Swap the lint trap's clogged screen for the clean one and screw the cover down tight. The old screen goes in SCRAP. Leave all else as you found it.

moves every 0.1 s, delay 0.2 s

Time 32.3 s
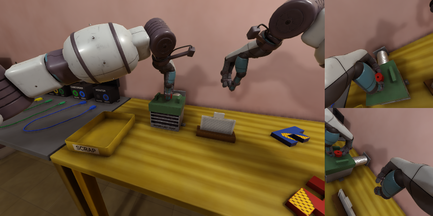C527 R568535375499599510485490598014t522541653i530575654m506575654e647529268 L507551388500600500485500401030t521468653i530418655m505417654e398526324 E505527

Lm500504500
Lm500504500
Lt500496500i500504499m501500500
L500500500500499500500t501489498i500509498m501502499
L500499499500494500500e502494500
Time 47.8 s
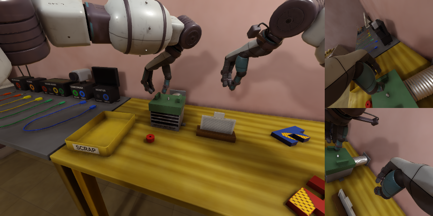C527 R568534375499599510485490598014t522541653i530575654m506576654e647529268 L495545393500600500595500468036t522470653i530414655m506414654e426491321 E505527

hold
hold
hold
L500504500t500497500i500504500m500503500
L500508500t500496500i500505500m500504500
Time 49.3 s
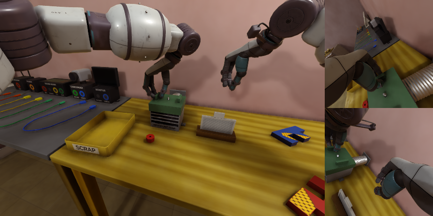C527 R568534375499599510485490598014t522541653i530575654m506576654e647529268 L495551393500600500595500468011t521459653i530429655m506426654e425494322 E505527

Lt500501500i500500499m500504500
Lm500505500
Lt500494498i500507498m500501499
Lt501484496i500512497m500503498
Lt502475492i499517494m501506496
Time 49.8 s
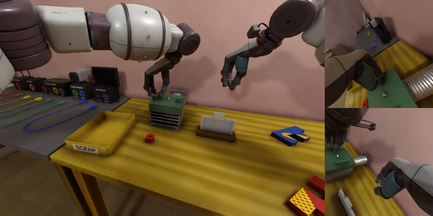C527 R568534375499599510485490598014t522541653i530575654m506576654e647529268 L495551393500600500595500468010t521459653i530429655m506430655e425494322 E505527

L501499500t503475491i499517493m501507496
L501495500t503475491i499518493m501508497
L500490500
L500485499m500507497
L500481499e503488495
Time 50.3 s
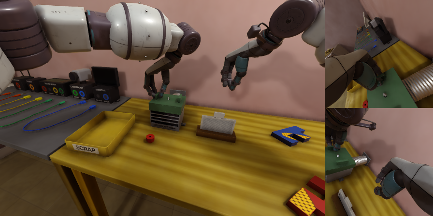C527 R568535375499599510485490598014t522541653i530575654m506576654e647529268 L495550393500600500595500468006t521457653i529431655m506430654e425494322 E505527

L500474500
L499468501
L496468501500504500500
L491474502500508500500
L484485503500513500500
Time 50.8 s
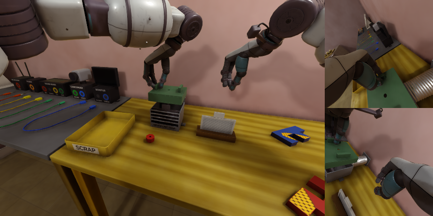C527 R568535375499599510485490598014t522541653i530575654m506576654e647529268 L495537393500600500594500467006t521457653i529431655m506430654e426488320 E505527

L479494503500517500500e469495490
L477499504500519499500e463498489
L477499504500520499500e463500489
L477499504501520499500
R499500500 L478500504501519500500
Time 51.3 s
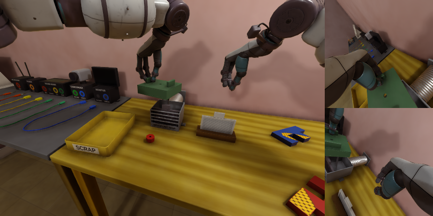C527 R568535375498599510484490598014t522541653i530575654m506576654e647529268 L486532395500600499582500443006t521457653i529431655m506430654e415485316 E505527

R492500500500501500500 L478500504500519500500
R483501501500503500500 L478500505500519499500
R469502502500507500500 L477500505500519499500
R457502503500509500500e478490526 L476500504500519499500e464522492
R448503503500510499500e471486532 L476500504500519499500e465528494
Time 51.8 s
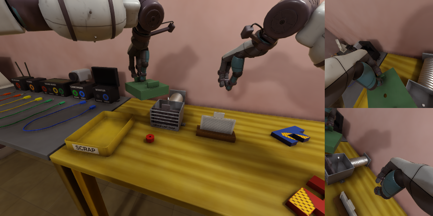C527 R564535375498599510488490599014t522541653i530575654m506576654e645529270 L474532397500600500557500418006t521457653i529431655m506430654e396488311 E505527

R445502504500511499500e466486535 L476501505500519499500e467532495
R444503503500512500500e462487536 L477500505500520499500e470526492
R445503503500512500500e459486535 L477500504500519500500
R446503503500512500500e456486534 L477499504501519500500
R445502503500512500500e451487534 L478498503501519499500
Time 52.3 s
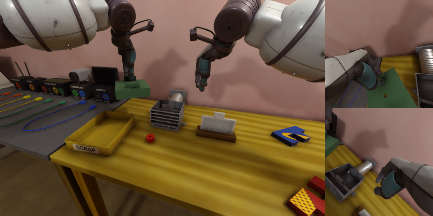C527 R534536378501599510510490599014t522541653i530575654m506576654e627521289 L461532400499600499522500402006t521457653i529431655m506430654e377502306 E505527

R445503503500511499500e449489532 L477500504500519499500
R447505503500511499500e449491529 L477501505499519499500
R457513503500509500500e459497522 L478500505500519499500i500518493m500506498
R469522502500507500500e470503516 L479499504500519499500
R484525500e485508509 L481500503500517500500
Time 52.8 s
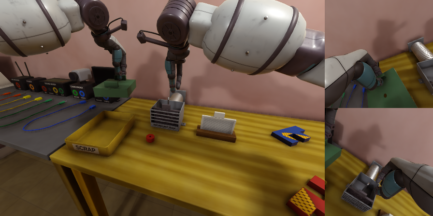C527 R510538380503599510528490595014t522541653i530575654m506576654e607517303 L451532402500600500491500400006t521457653i529431655m506430654e368508301 E505527

R494519500 L485498503500514500500
R501512500500500500500 L491501501500508500500
R501503500
hold
hold
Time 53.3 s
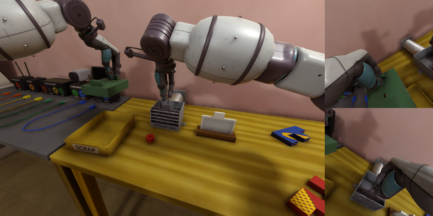C527 R503547380504599510532490594014t522541653i530575654m506576654e599519308 L443532404500600500468500405006t521457653i529431655m505430655e362513298 E505527

hold
hold
R500503497
R501505495500501500500
R501510495
R500513498
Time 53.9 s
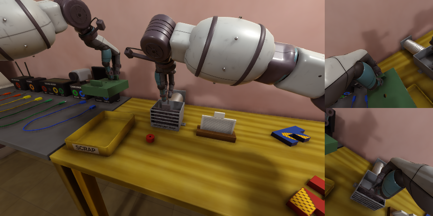C527 R503548379503599510532490594014t522541653i530575654m506576654e599520308 L443532404500600500468500405006t521457653i529431655m505430655e362513298 E505527

R500516500
R500515501 L500500501
R500515500
R500514499e501504500
R500509500
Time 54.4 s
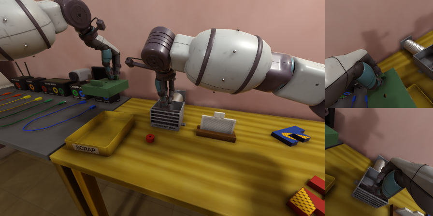C527 R504555379504599510533489594014t522541653i530575654m506575654e600523308 L443532404500600500468500405006t521457653i529431655m505430655e362513298 E505527

hold
hold
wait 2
Rt500503500i500497500m500497500
R500500501t500505500i500496500m500495500
Ri500495500
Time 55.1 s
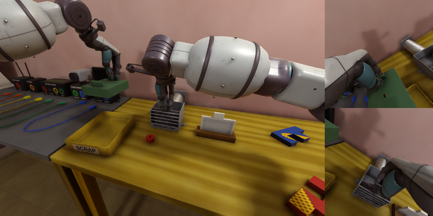C527 R504558379503599510533490594013t522541653i530575654m506575654e600525308 L443532404500600500468500405006t521457653i529431655m505430655e362513298 E505527

Rt500504500i500495500m500495500
Rt500499500i500495500m500495500
Rt500501500i500499500m500499500 Li500519492m501506497
Rt500507498i500497499m500499499
Rt501515495i500494497m500497498
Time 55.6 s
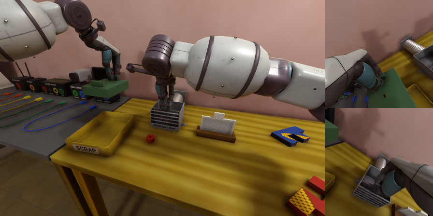C527 R504558379503599510533490594005t522544654i530569655m506570655e600525308 L443532404500600500468500405006t521457653i529431655m505430655e362513298 E505527

Rt502518494i500490496m501495497
Rt501514495i500492497m501496498
R500495501t501511497i499494498
R500489501t501513496i499493497
R499482500t501514495i499491497
